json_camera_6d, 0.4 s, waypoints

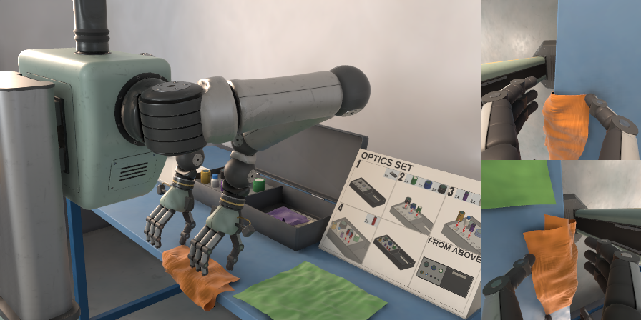R -61 253 1200, -26 96 9, -72 -13 -69, 79, tips 0 -51 145, 23 46 147, 0 46 147, -23 46 146. L -194 215 1348, -26 96 9, 72 13 68, 76, tips 0 49 145, 23 -46 147, 0 -46 147, -23 -45 147. Base. Camera 647, 2 -95 -30
{"right": {"position": [-0.061, 0.253, 1.200], "rotation": [0.647, 0.247, -0.721, -0.716, -0.128, -0.686], "gripper": 0.079, "thumb": [0.000, -0.051, 0.145], "index": [0.023, 0.046, 0.147], "middle": [0.000, 0.046, 0.147], "ring": [-0.023, 0.046, 0.146]}, "left": {"position": [-0.194, 0.215, 1.348], "rotation": [-0.642, -0.241, 0.728, 0.723, 0.128, 0.679], "gripper": 0.076, "thumb": [0.000, 0.049, 0.145], "index": [0.023, -0.046, 0.147], "middle": [0.000, -0.046, 0.147], "ring": [-0.023, -0.045, 0.147]}, "base": [0.000, 0.000, 0.000]}

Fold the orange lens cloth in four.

{"right": {"position": [-0.048, 0.251, 1.183], "rotation": [0.648, 0.247, -0.721, -0.715, -0.131, -0.687], "gripper": 0.076, "thumb": [0.000, -0.048, 0.145], "index": [0.023, 0.046, 0.147], "middle": [0.000, 0.046, 0.147], "ring": [-0.023, 0.047, 0.146]}, "left": {"position": [-0.194, 0.217, 1.349], "rotation": [-0.644, -0.242, 0.726, 0.719, 0.133, 0.682], "gripper": 0.082, "thumb": [0.000, 0.054, 0.145], "index": [0.023, -0.046, 0.147], "middle": [0.000, -0.046, 0.147], "ring": [-0.023, -0.046, 0.147]}, "base": [0.000, 0.000, 0.000]}
